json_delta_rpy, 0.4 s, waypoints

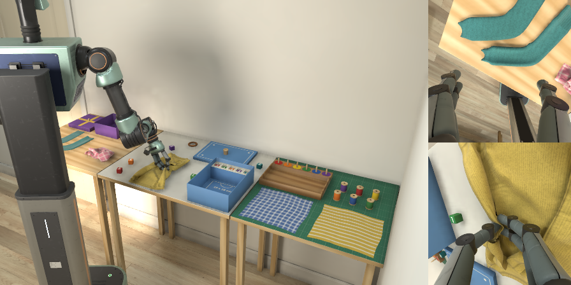R 282 -438 830, -26 -40 -88, 46 75 -47, 0, tips 0 -6 146, 12 4 148, -12 6 147. L 544 238 946, 0 0 -100, 0 -100 0, 126, tips 0 75 145, 12 -74 147, -12 -74 147. Base. Camera -1449 -622 1819, 90 -3 -44, -3 -100 0

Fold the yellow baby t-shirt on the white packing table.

{"right": {"position": {"x": 0.0, "y": 0.0, "z": 1.0}, "grip": 0.15, "thumb": {"thumb_x": 0.0, "thumb_y": -13.0, "thumb_z": -0.7}, "index": {"index_x": 0.0, "index_y": 14.5, "index_z": -0.6}, "middle": {"middle_x": 0.0, "middle_y": 12.8, "middle_z": -0.6}}, "left": {"position": {"x": 0.1, "y": 0.0, "z": 0.1}}, "base": {"forward": 0.0, "left": -0.1, "turn_left": 0.0}}
